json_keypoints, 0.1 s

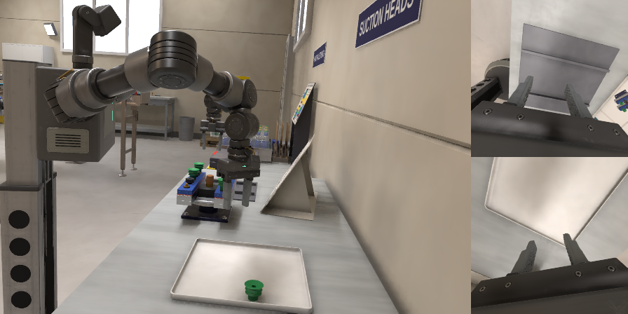R 517 -372 139, 0 1 -100, -88 -47 0, 52. L 528 391 166, 0 0 -100, 97 -25 0, 61. Base. Camera 328 -1397 450, 17 97 -18, 98 -16 7
{"right": {"points": [517.7, -372.3, 259.0, 549.0, -355.0, 139.0, 485.4, -388.4, 139.1]}, "left": {"points": [528.6, 390.9, 286.1, 567.3, 380.9, 165.9, 488.9, 400.8, 166.2]}, "base": [0.0, 0.0, 0.000]}

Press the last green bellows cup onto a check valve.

{"right": {"points": [517.6, -436.3, 238.9, 550.8, -421.7, 119.0, 485.1, -450.7, 118.7]}, "left": {"points": [528.7, 390.5, 286.4, 567.6, 380.6, 166.3, 489.1, 400.4, 166.5]}}
